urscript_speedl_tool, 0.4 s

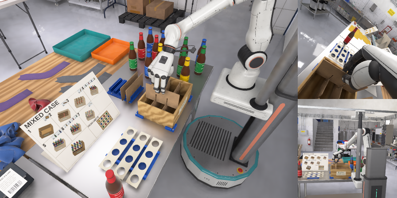R 72 659 717, -4 100 -8, -48 -9 -87, 0, tips 21 57 176, 33 75 177, 8 76 177, -15 61 79, -31 59 73. Base. Camera 859, 0 71 70, 100 0 0

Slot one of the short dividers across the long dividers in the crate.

speedl(in_tool([0.000, -0.013, 0.134, 0.01, 0.01, 0.00]), a=5)
rq_move(255)
set_thumb([0.000, 0.000, 0.000])
set_index([0.000, 0.000, 0.000])
set_middle([0.000, 0.000, 0.000])
set_ring([0.000, 0.000, 0.000])
set_little([0.000, 0.000, 0.000])
set_base([0.000, 0.000, 0.000])
